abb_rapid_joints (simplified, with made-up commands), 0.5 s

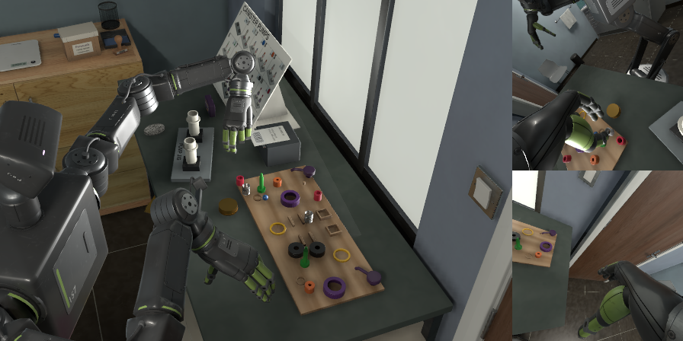R joints 107 19 -76 111 -106 103 -92, 427 -2 280, 0 0 -100, 100 0 0, 96, tips 15 -12 123, 21 106 124, 4 106 125, -13 107 122, -28 104 102. L joints 80 89 -70 66 122 -111 -102, 311 566 168, -1 0 -100, -2 100 0, 27, tips 15 -26 125, 24 -67 126, 6 -68 126, -10 -40 66, -21 -39 60. Torso joints 419. Base. Camera 565 -705 1183, -11 75 -65, 99 15 0
T_ROB_R: MoveAbsJ [106.5,19.1,-76.1,110.8,-106.0,102.9,-92.5], v10, fine, tool0;
T_ROB_R: g_MoveTo 96.0;
T_ROB_R: Set_thumb [14.9,-12.0,123.1];
T_ROB_R: Set_index [21.1,105.6,124.2];
T_ROB_R: Set_middle [3.9,106.3,125.3];
T_ROB_R: Set_ring [-12.6,106.7,121.6];
T_ROB_R: Set_little [-28.2,104.3,102.2];
T_ROB_L: MoveAbsJ [79.8,89.0,-69.6,66.5,122.0,-110.8,-101.8], v10, fine, tool0;
T_ROB_L: g_MoveTo 27.4;
T_ROB_L: Set_thumb [15.1,-25.5,124.9];
T_ROB_L: Set_index [24.1,-67.4,125.5];
T_ROB_L: Set_middle [6.4,-68.3,125.8];
T_ROB_L: Set_ring [-9.7,-40.5,66.2];
T_ROB_L: Set_little [-21.0,-39.4,59.8];
Set_torso [419.3];
Set_base [0.0,0.0,0.0];

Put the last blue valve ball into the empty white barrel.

T_ROB_R: MoveAbsJ [106.4,19.1,-76.2,111.2,-106.1,102.9,-92.1], v10, fine, tool0;
T_ROB_L: MoveAbsJ [77.9,70.3,-75.5,52.8,117.3,-108.5,-116.2], v300, fine, tool0;
T_ROB_L: Set_thumb [15.2,-25.5,124.8];
T_ROB_L: Set_index [24.1,-67.5,125.5];
T_ROB_L: Set_middle [6.4,-68.4,125.7];
T_ROB_L: Set_ring [-9.7,-40.6,66.2];
T_ROB_L: Set_little [-21.2,-39.3,59.7];
Set_torso [421.4];
Set_base [-0.1,-0.1,0.0];
